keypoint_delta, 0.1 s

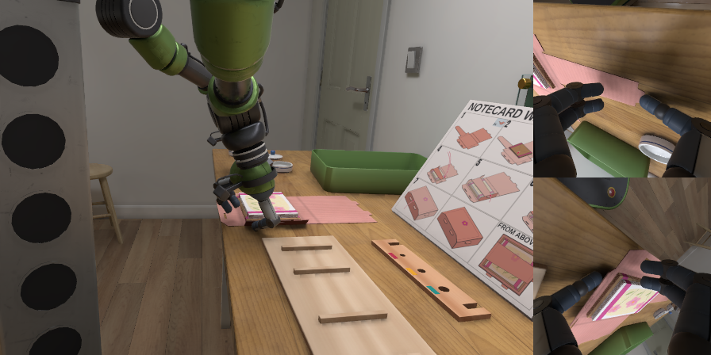R -32 289 737, -15 88 46, -76 -40 51, 48, tips 0 -35 131, 12 31 130, -12 30 130. L -43 293 1106, 31 88 -35, -9 39 92, 44, tips 0 31 129, 12 -31 130, -12 -30 130. Base. Camera 307, 1 26 96, 100 -5 0

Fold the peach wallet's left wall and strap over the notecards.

R503494491504502497493495505t500493502i500500500m500500500 L501502499498501503499497495t500502501i500500500m500499500 B500500500
